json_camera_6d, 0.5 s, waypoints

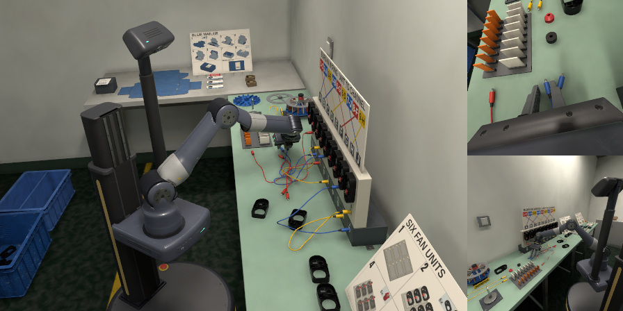R 223 -45 1923, -9 35 93, 98 -15 15, 23. Base. Camera 956, -6 -87 -49
{"arm": {"position": [0.223, -0.045, 1.923], "rotation": [-0.196, -0.925, 0.326, 0.977, -0.154, 0.151], "gripper": 0.023}, "base": [0.000, 0.000, 0.000]}

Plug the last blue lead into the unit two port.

{"arm": {"position": [0.223, -0.030, 1.932], "rotation": [-0.213, -0.923, 0.320, 0.971, -0.165, 0.171], "gripper": 0.023}, "base": [0.000, 0.000, 0.000]}
